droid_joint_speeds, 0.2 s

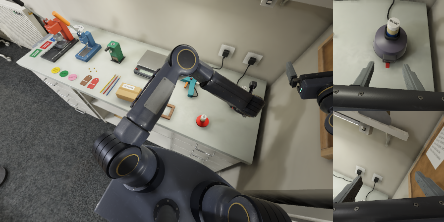R joints -12 -10 -8 127 -2 -14 135, 497 -221 476, 97 16 -18, 22 -88 42, 110. L joints -16 78 40 80 73 -65 100, 554 -145 119, 60 -1 -80, 0 -100 1, 58. Torso joints 533. Camera 31 26 778, 43 20 -88, 42 -91 0

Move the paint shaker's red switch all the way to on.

[0.00, 0.00, 0.00, 0.00, 0.00, 0.00, 0.00, 0.00, -0.18, -0.22, -0.17, 0.40, -0.55, -0.20, 0.65, 0.47, 0.000]
